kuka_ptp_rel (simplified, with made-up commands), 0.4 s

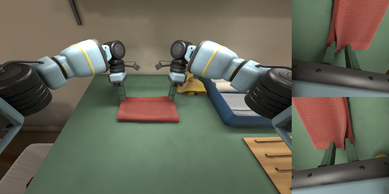R joints 122 15 -90 53 107 -101 -48, 600 -122 46, -33 11 -94, 94 -3 -34, 24. L joints 124 12 -96 49 111 -99 -52, 603 112 43, -34 -9 -94, -94 1 34, 24. Torso joints 316. Base. Head 0 45. Camera 224 0 418, 71 0 -71, 0 -100 0

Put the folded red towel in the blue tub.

R: PTP_REL {A1 0.40, A2 -0.34, A3 0.07, A4 -0.88, A5 -1.02, A6 0.53, A7 -1.23}
L: PTP_REL {A1 0.31, A2 0.12, A3 0.30, A4 -0.36, A5 -0.87, A6 1.17, A7 -0.74}
